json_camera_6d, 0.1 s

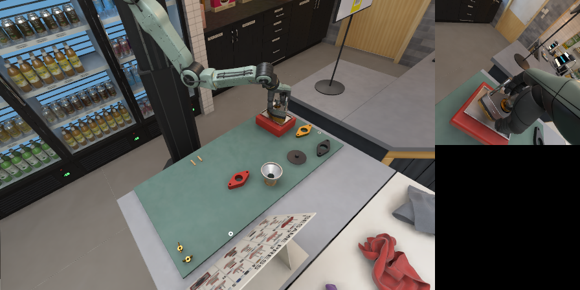R 310 -205 1122, 13 73 67, 76 -51 40, 68, tips 19 12 149, 30 99 150, 8 99 150, -13 49 80. Base. Camera 1685, -10 -69 -72
{"arm": {"position": [0.310, -0.205, 1.122], "rotation": [-0.633, -0.460, 0.622, 0.762, -0.511, 0.398], "gripper": 0.068, "thumb": [0.019, 0.012, 0.149], "index": [0.030, 0.099, 0.150], "middle": [0.008, 0.099, 0.150], "ring": [-0.013, 0.049, 0.080]}, "base": [0.000, 0.000, 0.000]}

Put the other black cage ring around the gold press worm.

{"arm": {"position": [0.308, -0.216, 1.110], "rotation": [-0.633, -0.460, 0.622, 0.762, -0.511, 0.398], "gripper": 0.074, "thumb": [0.019, 0.009, 0.149], "index": [0.030, 0.103, 0.150], "middle": [0.008, 0.102, 0.150], "ring": [-0.013, 0.049, 0.080]}, "base": [0.000, 0.000, 0.001]}
